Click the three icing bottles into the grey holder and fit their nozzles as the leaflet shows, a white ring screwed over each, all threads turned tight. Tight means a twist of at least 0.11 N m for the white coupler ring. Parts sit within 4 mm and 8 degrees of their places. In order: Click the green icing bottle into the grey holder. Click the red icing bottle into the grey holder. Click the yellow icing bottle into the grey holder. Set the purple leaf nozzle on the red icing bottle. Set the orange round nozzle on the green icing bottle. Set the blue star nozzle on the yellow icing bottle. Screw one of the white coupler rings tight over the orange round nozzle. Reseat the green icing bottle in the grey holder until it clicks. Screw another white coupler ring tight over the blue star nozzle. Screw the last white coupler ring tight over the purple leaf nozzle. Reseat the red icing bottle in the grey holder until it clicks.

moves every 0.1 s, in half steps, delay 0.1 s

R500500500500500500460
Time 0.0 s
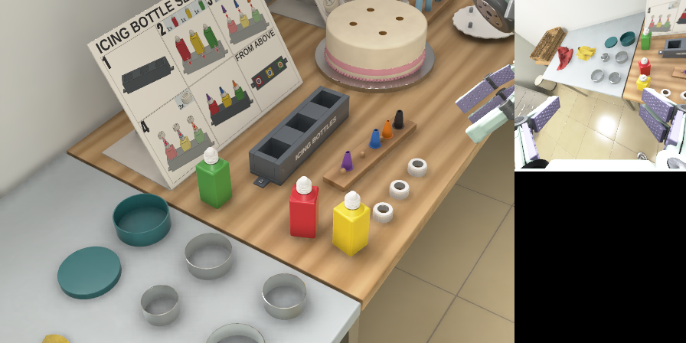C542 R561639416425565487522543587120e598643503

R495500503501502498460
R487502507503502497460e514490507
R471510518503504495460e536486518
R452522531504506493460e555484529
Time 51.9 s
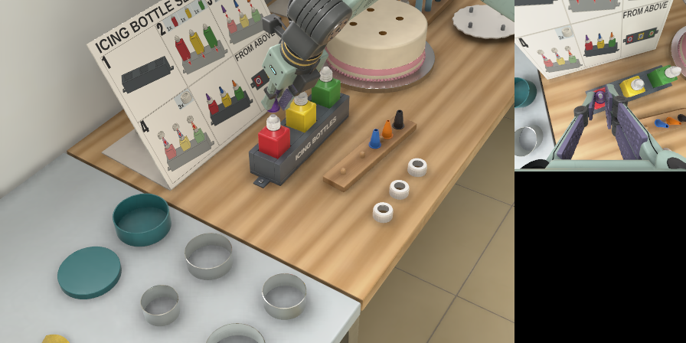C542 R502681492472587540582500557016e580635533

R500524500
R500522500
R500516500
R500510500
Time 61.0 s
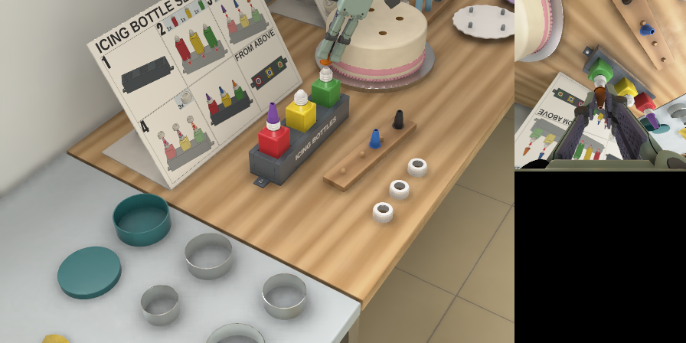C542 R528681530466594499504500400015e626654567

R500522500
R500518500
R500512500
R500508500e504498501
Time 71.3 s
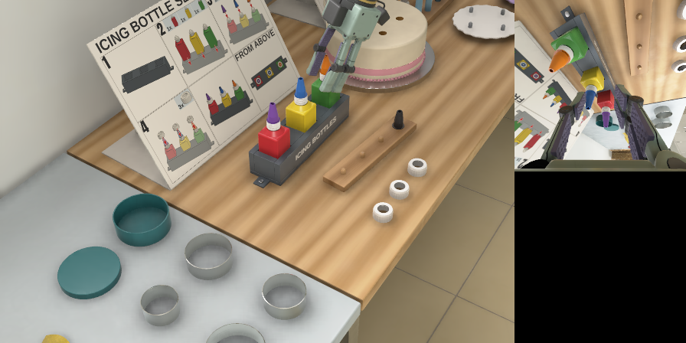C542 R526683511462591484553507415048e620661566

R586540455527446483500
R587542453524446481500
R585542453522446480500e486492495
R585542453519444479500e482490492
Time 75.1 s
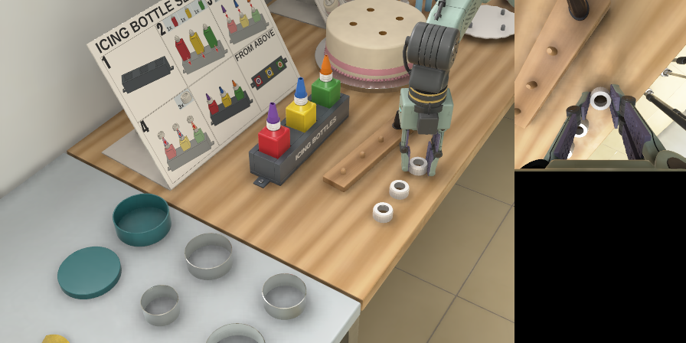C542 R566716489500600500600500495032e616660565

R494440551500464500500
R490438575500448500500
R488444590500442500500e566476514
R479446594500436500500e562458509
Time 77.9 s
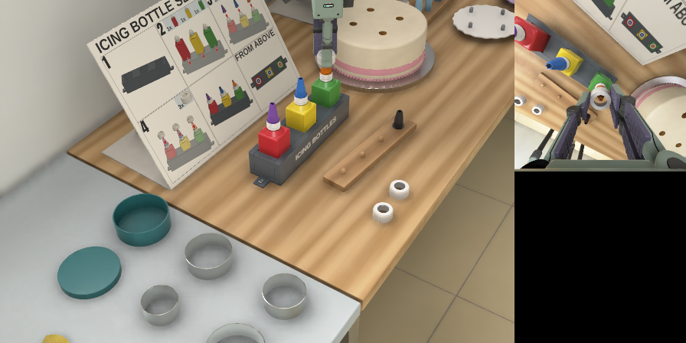C542 R526684530500600501501499600032e609644559

R500528500
R500520500500508500500
R500510500500546500500e502494500
R500506500500588500500e506484499
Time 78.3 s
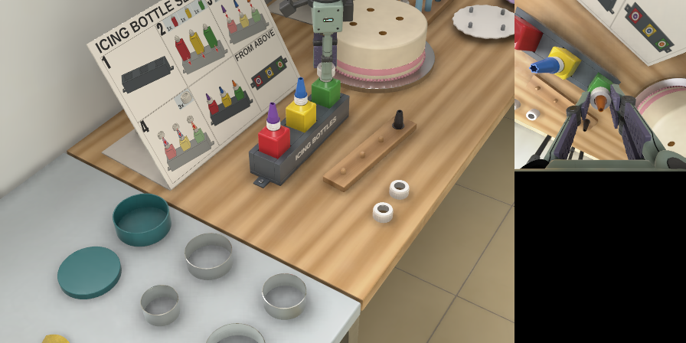C542 R527690530500600500502500600032e610647560

R500506500500612500500
R500506502500620500500e505480497
R500506500500618500500
R500506500500618500500e507474494
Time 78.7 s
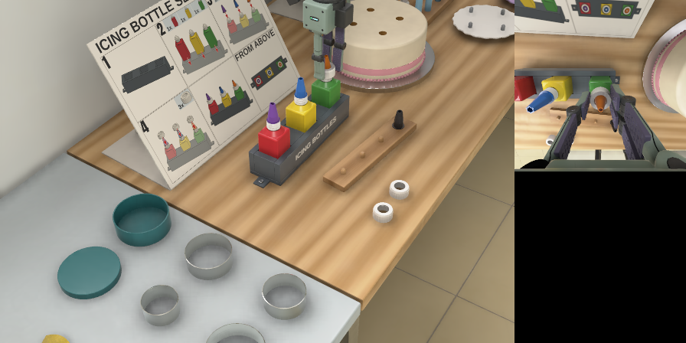C542 R527690530500600500567500574032e611643560

R500506500500620500500
R500506500500618500500e509472494
R500506500500618500500
R500506500500616500500
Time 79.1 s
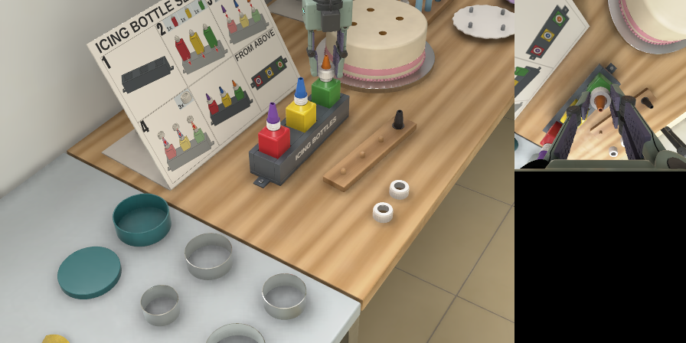C542 R527690530500600500599500489032e612636558

R500506500500620500500e500500500
R500506500500618500500
R500506500500618500500e501508504
R500506500500620500500
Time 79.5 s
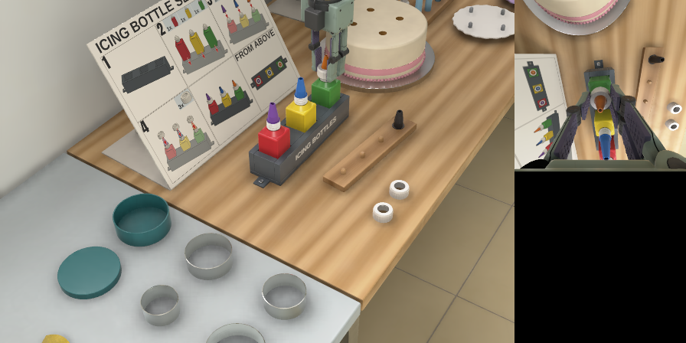C542 R527690530500600500558500419032e612636558

R500506500500618500500
R500506498500620500500e500506502
R500506498500618500500
R500506498500618500500
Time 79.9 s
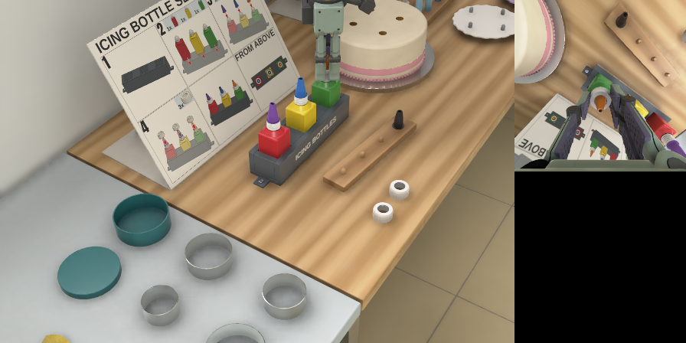C542 R527690530500600500489500401032e612636558

R500506498500616500500e502502501
R500506498500616500500
R500506498500618500500e499506502
R500506498500620500500
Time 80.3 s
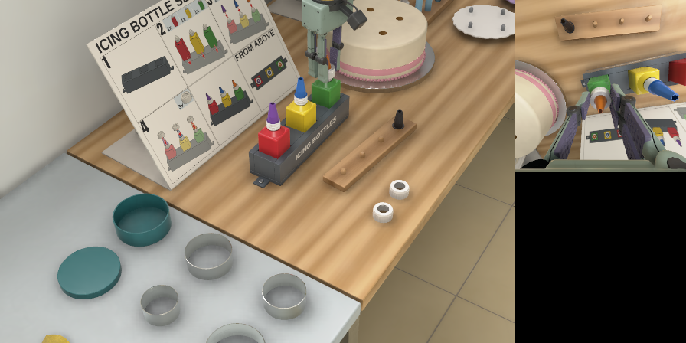C542 R527690530500600500419500441032e613636558

R498506500500620500500
R498506500500620500500e499508502
R498506500500620500500
R498506500500610500500
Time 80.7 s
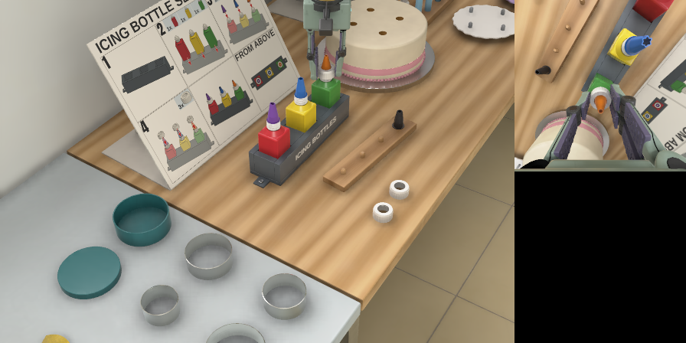C542 R527691530500600500402500522032e612635558

R500506500500572500500
R500506500500530500500
hold
hold
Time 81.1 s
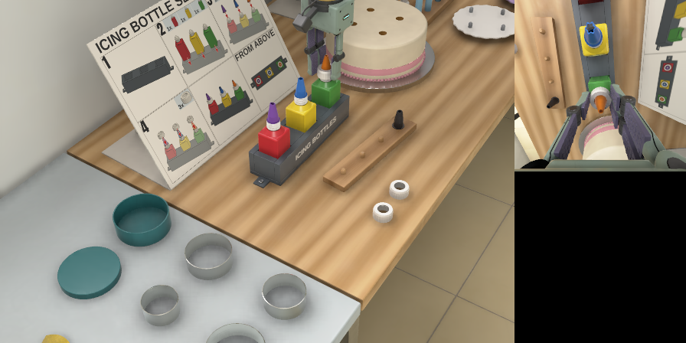C542 R527691530500600500427500568032e613634558

R500502500500500500511
R500502500500492500500
R500500500500452500500
R500498502500406500500e498522507
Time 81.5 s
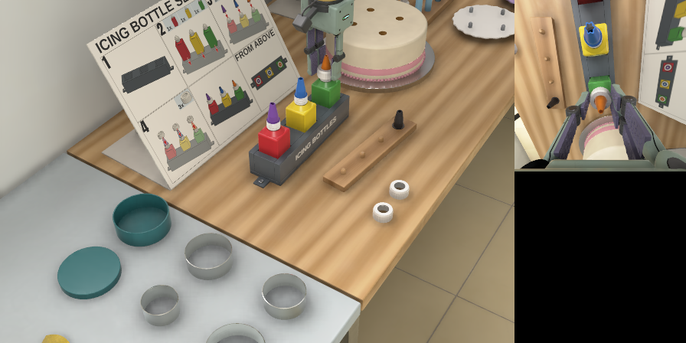C542 R527691530500600500423500564040e612636558

R500500500500380500500
R500500500500374500500e496528507
R500500500500376500500
R500500502500378500500e495524505
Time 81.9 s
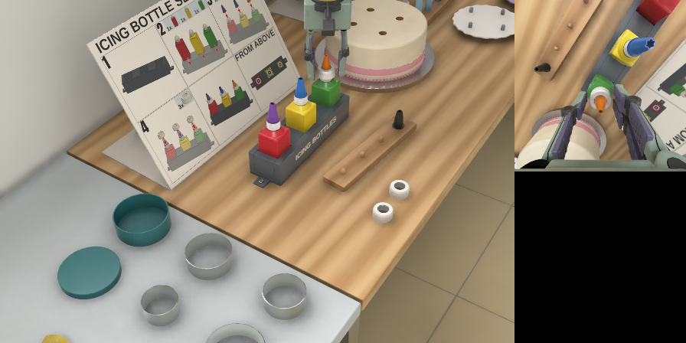C542 R527691530500600500400500495044e612640559

R500500500500376500500
R500500500500376500500e495520503
R500500500500376500500
R498502500502376500500e494516501
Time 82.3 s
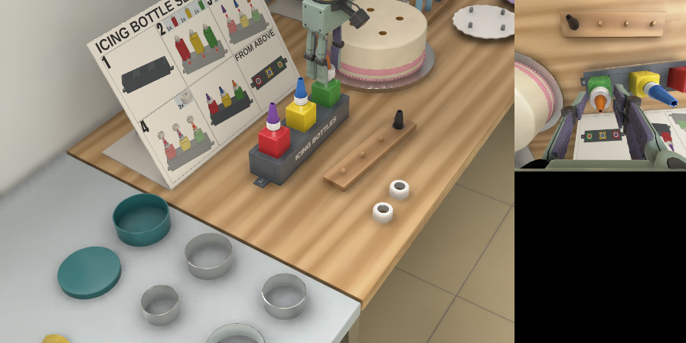C542 R527691530500600500441500420044e611646560

R498502500502376500500e500494498
R500500500500376500500e501488498
R500498500500374500500
R500500500500374500500e497518503
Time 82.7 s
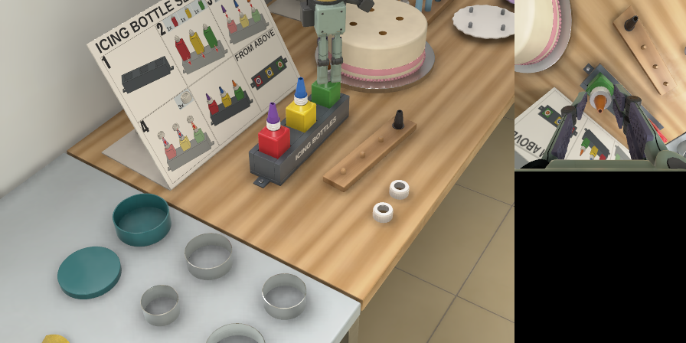C542 R527691530500600500525500403044e610646560

R500502500500376500500e500498500
R500500500500376500500e504488499
R500500500500374500500e498498499
R500500500500372500500
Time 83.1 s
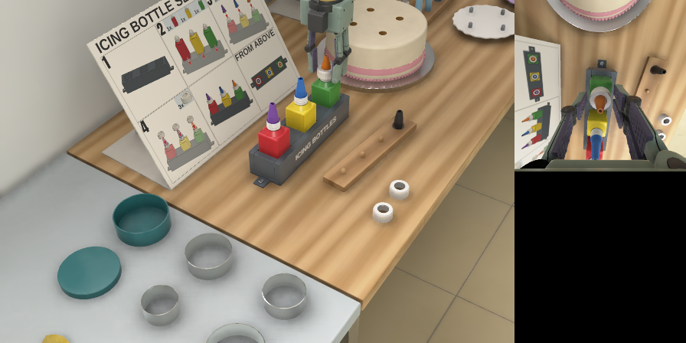C542 R527691530500600500591500458044e610647560

R500500500500376500500e500492498
R500500498500376500500e501486498
R500498500500378500500
R500500500500376500500e500508502
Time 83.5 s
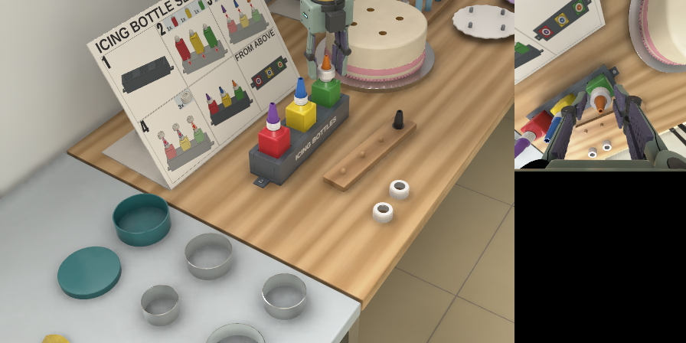C542 R527691530500600500589500546044e610646560

R500502500500376500500e504488499
R502500500500382500482e504490499
R502498500500424500500
R500500500500470500500
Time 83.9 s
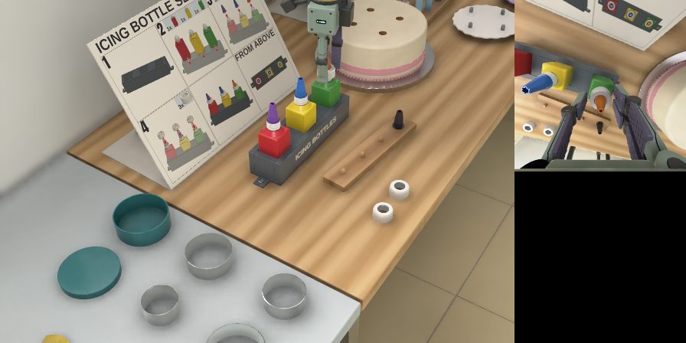C542 R527691530500600500522500598043e610646560

hold
hold
hold
R500500500500508500492
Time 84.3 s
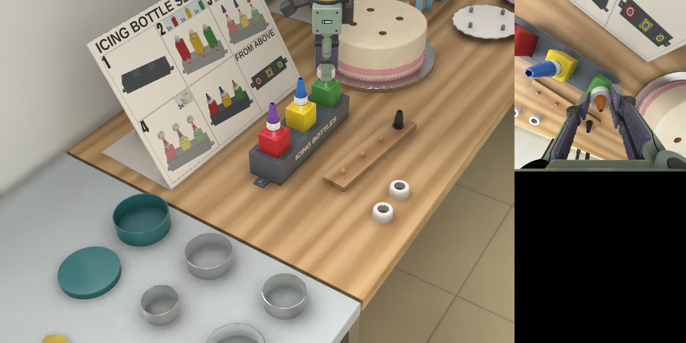C542 R527691530500600500509500600032e610647560

R500500500500550500500e504488499
R498500500500596500500
R498500500500620500500e505478497
R498500500500624500500
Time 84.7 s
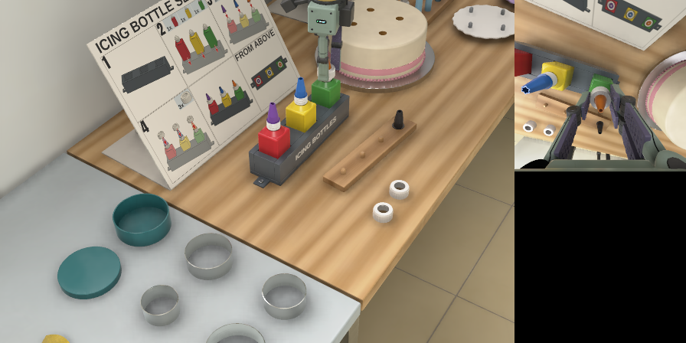C542 R527691530500600500542500591032e610645560

R500500500500626500500e507472494
R500500500500624500500
R500500500500622500500e506470492
R500500500500624500500
